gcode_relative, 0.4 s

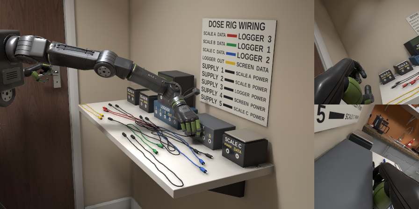R 137 -892 23, -6 -27 -96, -80 -57 21, 0, tips 12 37 105, 18 56 109, 7 45 63, -10 43 56, -22 41 51. L 406 -63 170, 40 -71 -58, -42 43 -80, 9, tips 18 -30 106, 17 -65 108, 6 -43 74, -10 -40 66, -22 -39 60. Base. Camera -1177 -1132 504, 93 28 -25, 29 -96 1

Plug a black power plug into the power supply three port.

T1 G91 G1 X-6.5 Y4.2 Z-1.8 A0.9 B0.3 C3.4 S0.5
T2 G91 G1 X0.6 Y-0.5 Z-0.3 A0.0 B0.0 C0.0 S9.1
M100 (base) 0.2 -0.2 0.1
